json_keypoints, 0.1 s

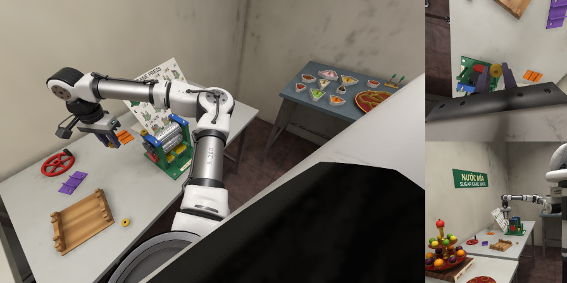R 739 38 233, 0 0 -100, 68 73 0, 26. Base. Head -34 49. Camera 235 -44 666, 55 -37 -75, -56 -83 0
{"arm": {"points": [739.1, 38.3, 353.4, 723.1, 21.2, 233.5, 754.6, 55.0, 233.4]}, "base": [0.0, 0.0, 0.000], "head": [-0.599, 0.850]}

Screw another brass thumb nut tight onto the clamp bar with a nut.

{"arm": {"points": [722.1, -22.4, 351.4, 718.0, -33.2, 231.5, 723.1, -13.6, 231.3]}, "base": [0.1, 0.0, 0.000]}
